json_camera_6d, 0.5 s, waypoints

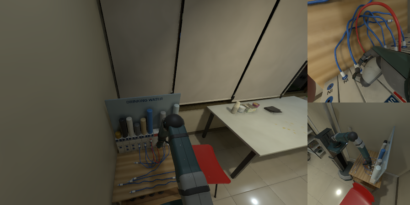R 97 412 1011, 48 30 83, -71 68 17, 2, tips 18 34 106, 20 56 108, 6 46 62. Camera 1775, 0 -84 -54
{"arm": {"position": [0.097, 0.412, 1.011], "rotation": [0.514, 0.667, -0.539, -0.711, 0.683, 0.167], "gripper": 0.002, "thumb": [0.018, 0.034, 0.106], "index": [0.020, 0.056, 0.108], "middle": [0.006, 0.046, 0.062]}}

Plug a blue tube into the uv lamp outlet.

{"arm": {"position": [0.096, 0.410, 1.014], "rotation": [0.470, 0.677, -0.567, -0.730, 0.659, 0.182], "gripper": 0.000, "thumb": [0.018, 0.042, 0.102], "index": [0.021, 0.048, 0.103], "middle": [0.006, 0.046, 0.063]}}
